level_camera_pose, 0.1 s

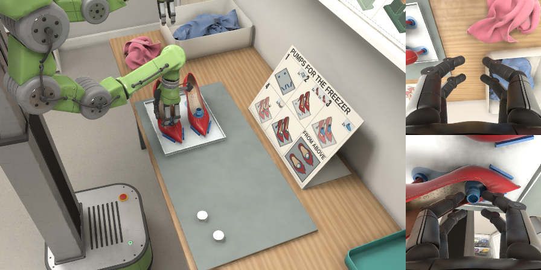R -139 967 1014, -17 98 -9, 49 0 -87, 29, tips 18 -22 146, 18 22 147, -18 22 147, -18 -22 146. L -144 781 1390, 0 100 0, -23 0 97, 29, tips 18 22 147, 18 -22 147, -18 -22 147, -18 22 146. Base. Camera 1041, 0 72 69, 100 0 0
R465742504483598491549500413029t500500500i500500500m500500500r500500500 L464695598500600500477500597029t500500500i500500500m500500500r500500500 B500500500

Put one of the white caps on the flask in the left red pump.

R465738504483598491549500413029r500501500 Lt500501500
